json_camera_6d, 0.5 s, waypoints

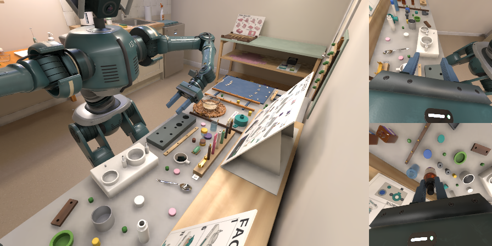R -300 255 298, -2 80 60, -29 -58 76, 22. L -43 -62 780, -68 71 -21, -65 -44 62, 54. Base. Camera 605, 4 -81 -59
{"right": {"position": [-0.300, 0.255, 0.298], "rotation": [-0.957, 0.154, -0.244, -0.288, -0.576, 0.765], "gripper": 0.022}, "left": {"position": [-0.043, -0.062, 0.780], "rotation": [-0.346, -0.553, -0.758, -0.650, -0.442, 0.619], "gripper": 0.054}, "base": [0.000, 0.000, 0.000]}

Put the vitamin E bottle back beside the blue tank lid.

{"right": {"position": [-0.314, 0.303, 0.288], "rotation": [-0.932, 0.197, -0.304, -0.362, -0.555, 0.749], "gripper": 0.000}, "left": {"position": [-0.043, -0.062, 0.780], "rotation": [-0.346, -0.553, -0.758, -0.649, -0.442, 0.619], "gripper": 0.054}, "base": [0.000, 0.000, 0.000]}
